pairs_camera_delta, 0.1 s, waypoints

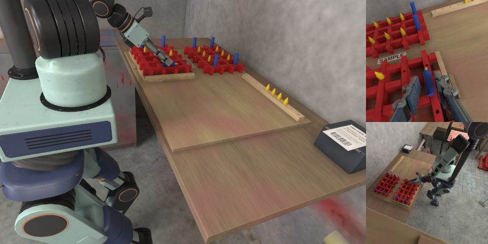R -68 -245 873, 64 42 64, 35 58 -73, 30. Base. Camera 1273, 10 -80 -59

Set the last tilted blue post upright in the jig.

position x=-1 y=+6 z=+5 rotation rx=-0.5 ry=-0.3 rz=+0.3 | base forward=+0 left=+0 turn_left=+0.0
